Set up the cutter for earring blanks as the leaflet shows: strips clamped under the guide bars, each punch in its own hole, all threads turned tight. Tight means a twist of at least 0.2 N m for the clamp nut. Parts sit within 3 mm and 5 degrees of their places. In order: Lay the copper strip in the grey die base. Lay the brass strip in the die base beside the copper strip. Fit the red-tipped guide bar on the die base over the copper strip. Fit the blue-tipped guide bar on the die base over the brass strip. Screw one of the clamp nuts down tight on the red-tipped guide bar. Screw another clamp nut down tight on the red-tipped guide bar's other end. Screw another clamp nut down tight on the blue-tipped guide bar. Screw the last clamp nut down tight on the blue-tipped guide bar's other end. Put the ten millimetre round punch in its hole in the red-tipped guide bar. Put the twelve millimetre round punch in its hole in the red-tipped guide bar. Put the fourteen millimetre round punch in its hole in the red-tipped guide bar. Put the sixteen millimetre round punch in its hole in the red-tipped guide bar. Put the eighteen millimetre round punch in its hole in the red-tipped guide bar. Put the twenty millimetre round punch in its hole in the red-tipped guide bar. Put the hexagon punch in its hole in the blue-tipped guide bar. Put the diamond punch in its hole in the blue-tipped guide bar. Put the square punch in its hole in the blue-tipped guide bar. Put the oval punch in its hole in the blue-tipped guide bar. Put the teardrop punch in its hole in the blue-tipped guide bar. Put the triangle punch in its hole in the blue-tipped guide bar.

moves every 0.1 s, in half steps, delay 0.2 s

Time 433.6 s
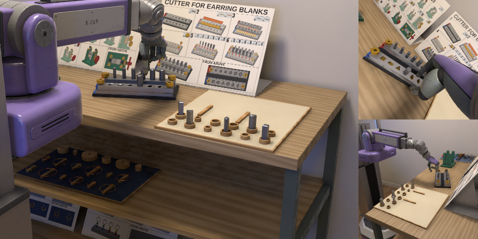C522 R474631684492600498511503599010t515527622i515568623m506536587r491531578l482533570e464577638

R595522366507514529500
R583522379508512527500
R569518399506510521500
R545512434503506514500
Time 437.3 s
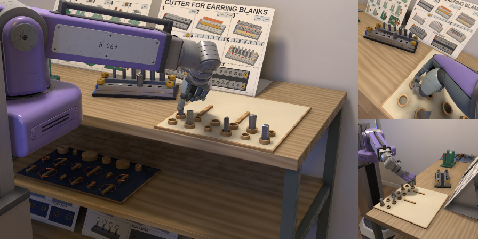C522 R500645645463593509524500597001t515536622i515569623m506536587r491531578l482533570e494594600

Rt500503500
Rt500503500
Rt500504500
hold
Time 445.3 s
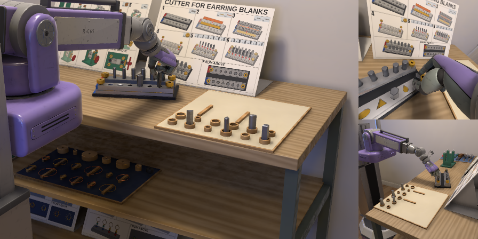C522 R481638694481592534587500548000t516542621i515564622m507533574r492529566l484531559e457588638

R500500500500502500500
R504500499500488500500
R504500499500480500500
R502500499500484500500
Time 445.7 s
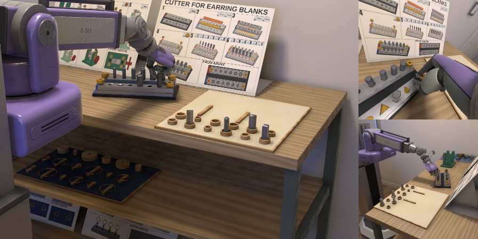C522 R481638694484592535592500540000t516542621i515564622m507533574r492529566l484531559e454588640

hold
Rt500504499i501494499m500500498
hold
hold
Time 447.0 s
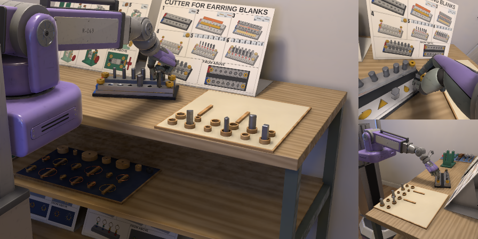C522 R481638694480592533586500551000t516541621i516564622m507533573r492529566l484531559e457588638

R499500498500512500500
R501500497500502500500
R504502499500492500500
R504502499500488500500
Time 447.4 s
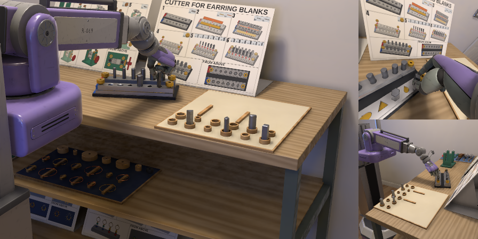C522 R481638694483592534589500545000t516541622i516564622m507533573r492529566l484531559e455588639

R504500499500488500500
R502500499500496500500
R501500502500506500500
R499502503500514500500
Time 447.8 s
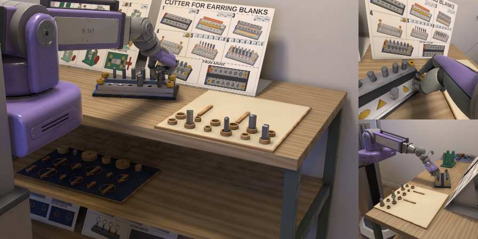C522 R481638693481592533586500550000t516541622i516564622m507533573r492529566l484531559e457588638

R498500501502514499500
R499500498500504500500
R499500498500494500500
R501502497500492500500
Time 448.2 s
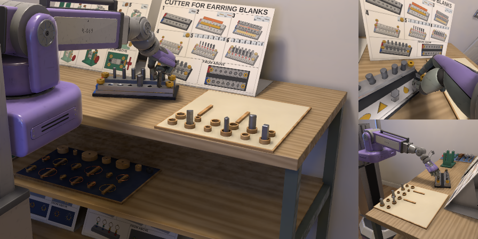C522 R481638694483592535589500545000t516541622i516564622m507533573r492529566l484531559e455589639

hold
hold
R500500500
hold
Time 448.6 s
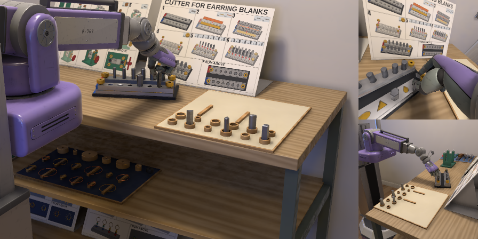C522 R481638694482592534588500548000t516541622i516564622m507533573r492529566l484531559e456589639

Rt499503499i500497500m500500501
Rt499502499i500498500m500500502r499501500l500500503
R500500500500496500500t499501500i500499500m500500504r499501502l500500504
R502500499500488500500t499500500m500500505r499501503l500501505
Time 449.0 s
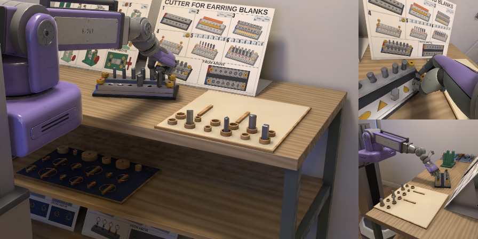C522 R481638694482592534588500548000t516541622i516564622m507533573r492529566l484531559e456589639

R503500501i500499500m500501505r500500503l500501505
R500498500500504500500i500501500m500501505r500500502l500501504
R496498500500516500500t500503499i500499500m500501505r500500502l500500504
R495498498500522500500
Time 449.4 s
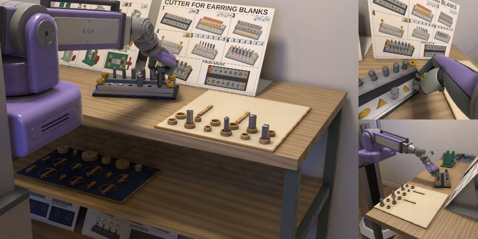C522 R481639694480592533585500552000t515540622i515565623m507533577r492530571l483531563e458589638

R499498496m500501504r500501501l500500503
R503498497500496500500
R505498496500486500500i500499500r500500501
R504498499t499502500m500501503
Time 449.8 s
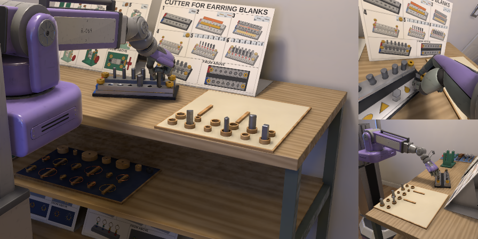C522 R480638694484592535591500542000t515540622i515565623m507534580r492530574l482531566e454589639

hold
R500500500l501501501
Rt500503499
hold
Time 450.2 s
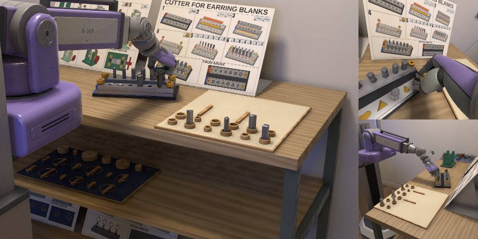C522 R481638694482592534588500548000t515540622i515565623m506535581r492530575l482531567e456588639

hold
R501498497500488500500l500500501
R503498497500476500500m500500502
R503500497501474502500
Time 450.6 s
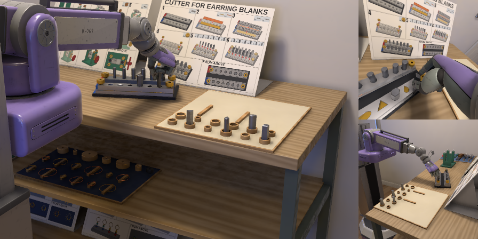C522 R481638694482592534588500548000t516540622i515565623m506535582r492530575l483532567e456589639

R502500499501482502500
R501500497500502500500
R499500498500522500500t499502499
R497502499500534500500
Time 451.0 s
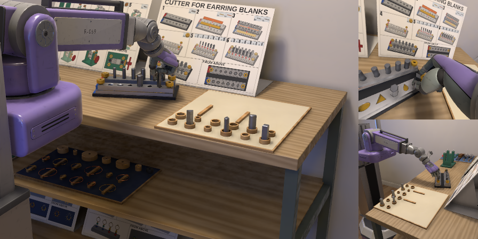C522 R481639694477592530580500560000t516540622i515565623m506535582r492530576l482531568e460589637

R496500500502538499500
R497500499502534499500
R498500501500524500500t499503499
R502500499500504500500
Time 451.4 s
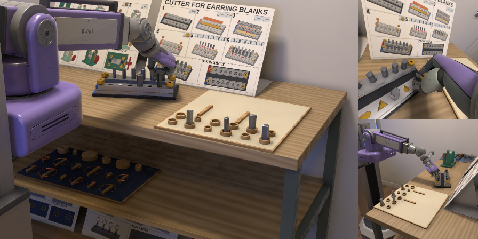C522 R481639694483592535590500544000t516540622i515565623m506535582r492530576l482531568e455589639

R502500499500484500500
R501500497500478500500
R502500499500480500500
R501500497500486500500
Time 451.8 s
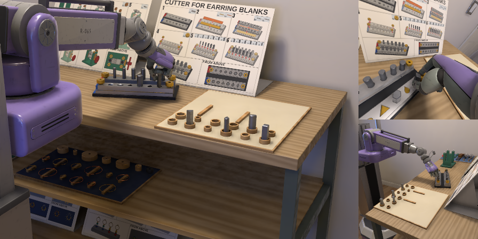C522 R481639694485592536592500539000t515540622i515565623m506535582r492530576l482531568e454589640

hold
hold
hold
Rt500507498i501495499r500500499l501500500
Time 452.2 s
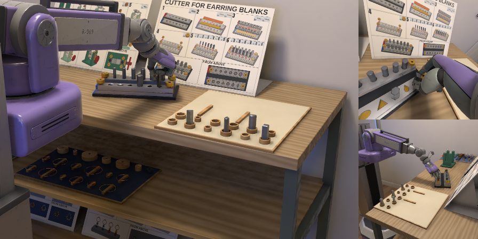C522 R481639694481592534588500548000t515540622i515565623m506535582r492530576l482531568e456589639

Rt500509497i501493499m500499497r500499496l501500497
Ri501493499m500498496l501499496
R502498499m500499496r500499496
R502496499m500499496r500499496l501500496
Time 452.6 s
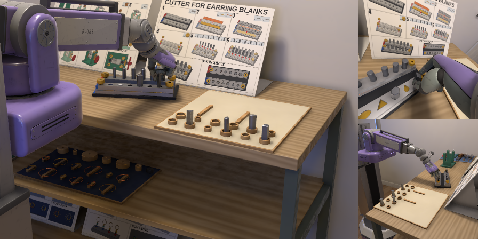C522 R481639694481592534588500548000t515541622i516564622m506535581r492530574l483531566e456589638

R502492499m500499496r500499496
R501490497m500499496r500499496l501500497
R501490497498500501500m501499496r500500497l501500498
hold
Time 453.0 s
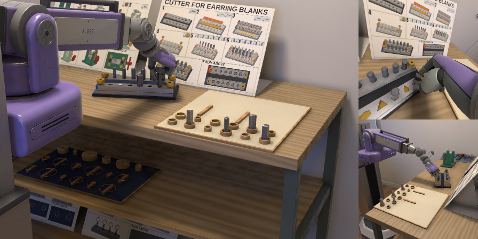C522 R481639694481592534588500548000t515541622i516563622m506535578r492529569l483531561e456589639

R502498499m500499497r500500498
hold
Rt501509496m500499497r499501498
hold
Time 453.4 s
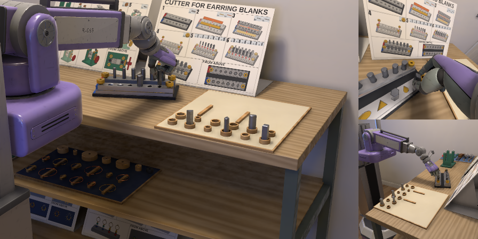C522 R481638694481593533588501548000t515541622i516563622m507534575r492528567l483531559e457588639

hold
Rt501508497r500500497
R502498499
R502502499499500503500
R502504499
